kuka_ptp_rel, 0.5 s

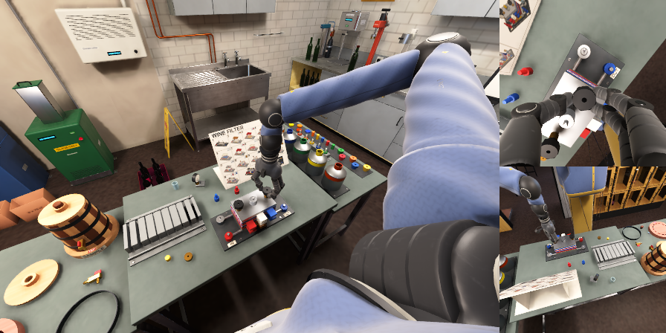R joints 115 61 -128 131 -71 -1 -53, 550 -371 158, 0 0 -100, -88 -47 0, 29, tips 0 -26 176, 15 27 177, -15 24 177. Torso joints 792. Base. Camera 128 -50 775, 65 -36 -67, -49 -87 0

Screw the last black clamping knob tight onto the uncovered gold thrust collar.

PTP_REL {A1 -0.09, A2 0.15, A3 0.26, A4 -0.27, A5 -0.09, A6 0.37, A7 24.49}
GRIP(29.1)
SET_thumb({thumb_x 0.0, thumb_y -15.4, thumb_z 4.7})
SET_index({index_x 0.0, index_y 15.9, index_z 4.6})
SET_middle({middle_x 0.0, middle_y 9.2, middle_z 2.1})
SET_torso({t1 -1.5})
